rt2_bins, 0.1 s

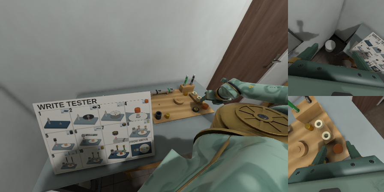R 173 -674 72, 33 -42 -85, -79 -61 -1, 62. L 320 390 409, 68 -9 -73, -8 -100 5, 110. Base. Head -43 41. Camera 121 -58 503, 56 -51 -65, -68 -73 0

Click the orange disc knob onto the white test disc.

0 128 128 127 128 128 128 111 128 128 128 128 128 128 0 128 128 128 128 128
